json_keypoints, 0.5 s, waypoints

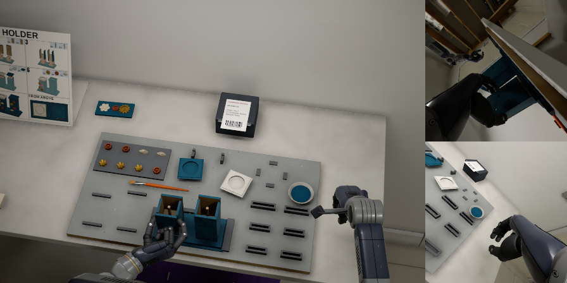R 552 -398 151, 0 0 -100, 98 18 0, 13, tips 15 33 125, 24 60 125, 6 61 125, -10 40 66, -21 39 59. L 474 46 108, 100 0 3, 0 100 0, 54, tips 15 -10 125, 24 -79 125, 7 -79 125, -10 -40 59, -20 -38 55. Base. Camera -309 -246 1621, 57 12 -81, 18 -98 -2
{"right": {"points": [551.3, -397.9, 271.0, 535.3, -401.3, 151.0, 567.8, -395.5, 151.0], "thumb": [15.0, 32.7, 124.6], "index": [23.9, 60.4, 125.2], "middle": [6.2, 61.0, 125.1], "ring": [-9.9, 40.0, 65.8], "little": [-21.3, 38.9, 59.2]}, "left": {"points": [354.0, 46.0, 105.3, 473.9, 83.1, 108.6, 474.1, 9.5, 108.3], "thumb": [14.7, -10.2, 124.6], "index": [23.8, -78.8, 125.3], "middle": [6.7, -78.8, 125.1], "ring": [-9.7, -40.0, 59.2], "little": [-20.4, -37.7, 55.2]}, "base": [0.0, 0.0, 0.000]}

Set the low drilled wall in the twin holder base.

{"right": {"points": [551.3, -397.9, 271.0, 535.1, -401.3, 151.0, 567.7, -395.5, 151.0], "thumb": [14.9, 32.7, 124.6], "index": [24.4, 60.1, 125.2], "middle": [6.2, 60.9, 125.1], "ring": [-10.0, 40.0, 65.9], "little": [-20.7, 38.8, 58.4]}, "left": {"points": [355.7, 46.0, 104.2, 475.9, 74.7, 105.1, 475.6, 16.0, 104.2], "thumb": [16.2, -34.3, 121.4], "index": [22.8, -66.6, 123.5], "middle": [6.2, -67.7, 122.5], "ring": [-9.8, -40.2, 58.6], "little": [-19.7, -37.7, 55.5]}, "base": [-0.1, 0.0, 0.000]}
